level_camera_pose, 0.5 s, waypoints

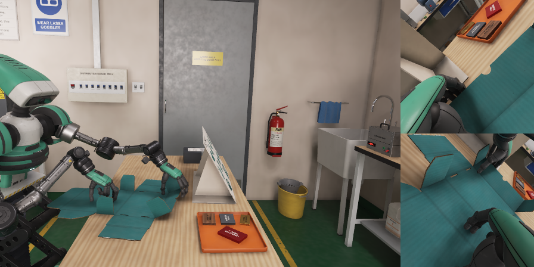R -395 527 1161, -6 100 0, 99 6 15, 68, tips 15 4 125, 24 87 125, 6 88 125, -10 40 66, -21 39 60. L -104 522 1230, 3 100 -1, -96 3 29, 78, tips 15 0 125, 21 -93 125, 4 -93 125, -12 -93 122, -27 -93 108. Base. Camera 546, 1 20 98, 100 -3 0
R401632540494600500599506515068t500500500i500500500m500500500r500500500l500500500 L474631558503600499404503529078t500500500i500500500m500500500r500500500l500500500 B500500500

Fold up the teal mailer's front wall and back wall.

R401635540490600499598510515074t500499500i500507500m501505502r501500500 L466625559503600500404503529078t500501500i501501500m500499500l500498500 B499500500
